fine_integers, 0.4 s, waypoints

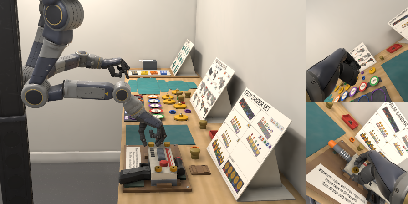R 386 -203 62, -1 -1 -100, 99 -11 0, 31, tips 15 24 124, 24 70 125, 6 70 125, -10 40 66, -21 39 60. L 410 275 219, 62 -17 -76, -74 20 -65, 0, tips 21 -44 80, 17 -48 125, 6 -44 74, -10 -40 66, -22 -39 59. Base. Camera -35 -1524 614, 30 92 -27, 95 -30 1
38579,-20322,6220,23346,20992,-148,3083,1486,2400,12423,2369,7003,12547,607,6963,12548,-992,4014,6622,-2111,3923,5966,41032,27509,21919,-15872,20729,-7558,0,2129,-4420,8015,1710,-4832,12467,602,-4366,7433,-981,-4010,6590,-2237,-3862,5947,0,0,0

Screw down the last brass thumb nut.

38632,-20287,6345,15347,27475,27,2413,1486,2901,12423,2369,6503,12547,607,6464,12548,-1005,4074,6538,-2156,3906,5920,41005,27477,21945,-15873,20721,-7547,0,2090,-4426,8078,1674,-4849,12426,624,-4367,7452,-979,-4011,6581,-2238,-3869,5974,3,5,4
